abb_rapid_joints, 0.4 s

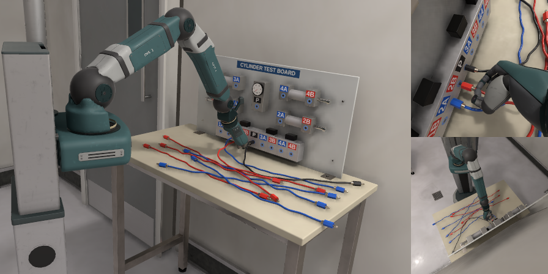R joints -20 54 92 5 110, 673 254 895, 34 73 -59, 32 -68 -66, 0, tips 18 36 107, 19 50 108, 6 45 62. Torso joints 705. Base. Camera -114 -1030 1396, 42 85 -31, 90 -43 5
MoveAbsJ [-20.2,53.8,91.9,4.8,110.0], vmax, fine, tool0;
g_MoveTo 0.0;
Set_thumb [18.3,36.1,107.2];
Set_index [19.3,49.7,108.5];
Set_middle [6.5,44.8,62.1];
Set_torso [704.5];
Set_base [0.0,0.0,0.0];

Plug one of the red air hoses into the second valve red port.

MoveAbsJ [-20.6,54.2,88.5,11.5,116.3], vmax, fine, tool0;
g_MoveTo 0.1;
Set_thumb [21.3,61.9,88.3];
Set_index [25.3,26.7,86.5];
Set_middle [6.4,44.8,62.3];
